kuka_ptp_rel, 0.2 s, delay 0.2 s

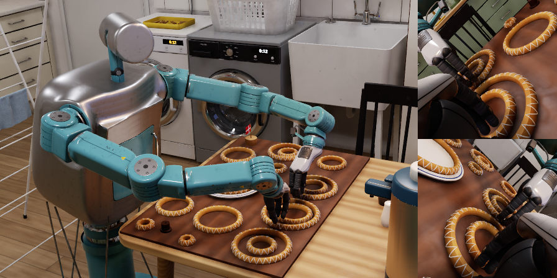R joints 90 7 -69 45 101 -70 -62, 637 8 54, 0 8 -100, -2 100 8, 14, tips 15 32 124, 21 62 126, 4 62 126. L joints 90 30 -73 55 113 -75 -72, 635 163 53, 0 -7 -100, 0 100 -7, 14, tips 15 -32 124, 21 -62 126, 5 -61 125. Torso joints 165. Base. Camera 1236 -1264 881, -49 78 -39, 86 52 -5

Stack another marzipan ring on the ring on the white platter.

R: PTP_REL {A1 -0.90, A2 -2.30, A3 0.21, A4 -3.94, A5 -0.34, A6 0.77, A7 -2.49}
L: PTP_REL {A1 -1.29, A2 -0.16, A3 0.37, A4 -1.94, A5 -0.23, A6 0.18, A7 -2.20}
L: GRIP(14.7)
